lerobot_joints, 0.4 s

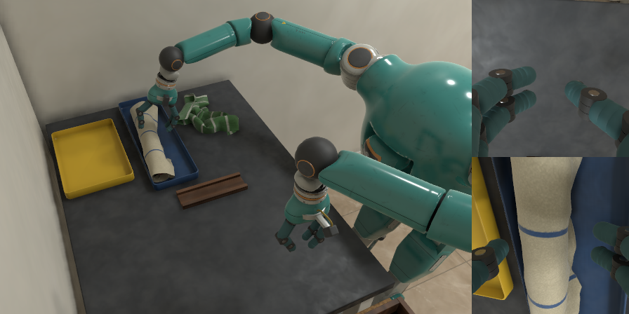R joints 86 87 -67 74 93 -65 -167, 610 -514 79, 32 -3 -95, -95 7 -32, 70, tips 0 -44 146, 12 43 147, -12 43 147. L joints 129 66 -88 103 -68 87 64, 486 144 205, 0 -1 -100, 100 0 0, 24, tips 0 21 145, 12 -20 147, -12 -20 147. Torso joints 408. Base. Camera 833 576 932, -31 -67 -67, -91 42 0
{"right_j1.pos": 86.0, "right_j2.pos": 86.9, "right_j3.pos": -66.8, "right_j4.pos": 73.6, "right_j5.pos": 92.9, "right_j6.pos": -65.4, "right_j7.pos": -166.7, "right_grip.pos": 56, "right_thumb_x.pos": 0.0, "right_thumb_y.pos": -44.4, "right_thumb_z.pos": 145.5, "right_index_x.pos": 11.5, "right_index_y.pos": 43.3, "right_index_z.pos": 146.8, "right_middle_x.pos": -11.5, "right_middle_y.pos": 43.0, "right_middle_z.pos": 146.8, "left_j1.pos": 129.5, "left_j2.pos": 65.6, "left_j3.pos": -87.8, "left_j4.pos": 103.0, "left_j5.pos": -68.4, "left_j6.pos": 87.3, "left_j7.pos": 63.6, "left_grip.pos": 19, "left_thumb_x.pos": 0.0, "left_thumb_y.pos": 21.0, "left_thumb_z.pos": 145.4, "left_index_x.pos": 11.5, "left_index_y.pos": -19.9, "left_index_z.pos": 146.6, "left_middle_x.pos": -11.5, "left_middle_y.pos": -19.5, "left_middle_z.pos": 147.1, "t1.pos": 408.1, "forward.pos": 0.0, "left.pos": 0.0, "turn_left.pos": 0.0}

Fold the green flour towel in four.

{"right_j1.pos": 85.5, "right_j2.pos": 94.3, "right_j3.pos": -67.9, "right_j4.pos": 76.4, "right_j5.pos": 98.6, "right_j6.pos": -68.6, "right_j7.pos": -145.1, "right_grip.pos": 56, "right_thumb_x.pos": 0.0, "right_thumb_y.pos": -45.0, "right_thumb_z.pos": 145.4, "right_index_x.pos": 11.5, "right_index_y.pos": 44.1, "right_index_z.pos": 146.7, "right_middle_x.pos": -11.5, "right_middle_y.pos": 43.0, "right_middle_z.pos": 146.5, "left_j1.pos": 129.7, "left_j2.pos": 65.7, "left_j3.pos": -87.7, "left_j4.pos": 103.0, "left_j5.pos": -68.3, "left_j6.pos": 87.4, "left_j7.pos": 63.6, "left_grip.pos": 19, "left_thumb_x.pos": 0.0, "left_thumb_y.pos": 21.0, "left_thumb_z.pos": 145.5, "left_index_x.pos": 11.5, "left_index_y.pos": -19.5, "left_index_z.pos": 146.5, "left_middle_x.pos": -11.5, "left_middle_y.pos": -19.9, "left_middle_z.pos": 146.5, "t1.pos": 407.4, "forward.pos": 0.1, "left.pos": 0.0, "turn_left.pos": 0.0}
